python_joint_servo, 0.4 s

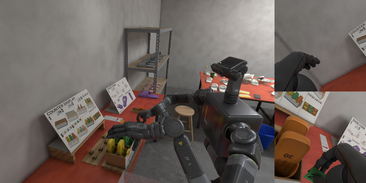R joints 55 48 -65 123 18 -104 92, 472 -249 165, 19 -9 -98, 80 -56 21, 6, tips 15 36 124, 24 57 125, 6 57 125, -10 43 56, -22 42 51. L joints 61 53 -29 122 41 -76 40, 531 255 426, 57 -6 -82, -82 9 -57, 96, tips 15 12 123, 21 -106 124, 4 -106 125, -13 -107 122, -28 -104 102. Torso joints 319. Base. Camera 449 760 867, 5 -92 -40, -100 -6 2
right.servo_j([0.963, 0.838, -1.127, 2.141, 0.320, -1.816, 1.601])
right.gripper.move(0.006)
right.move_thumb(0.015, 0.036, 0.124)
right.move_index(0.024, 0.057, 0.125)
right.move_middle(0.006, 0.057, 0.125)
right.move_ring(-0.010, 0.043, 0.056)
right.move_little(-0.022, 0.042, 0.051)
left.servo_j([1.069, 0.932, -0.501, 2.122, 0.716, -1.332, 0.690])
left.gripper.move(0.096)
left.move_thumb(0.015, 0.012, 0.123)
left.move_index(0.021, -0.106, 0.124)
left.move_middle(0.004, -0.106, 0.125)
left.move_ring(-0.013, -0.107, 0.122)
left.move_little(-0.028, -0.104, 0.102)
torso.move(0.319)
base.move(0.000, 0.000, 0.000)

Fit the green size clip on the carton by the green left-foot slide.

right.servo_j([1.029, 0.626, -1.219, 2.120, 0.258, -1.822, 1.533])
right.gripper.move(0.000)
right.move_thumb(0.016, 0.045, 0.121)
right.move_index(0.023, 0.052, 0.124)
right.move_middle(0.006, 0.053, 0.124)
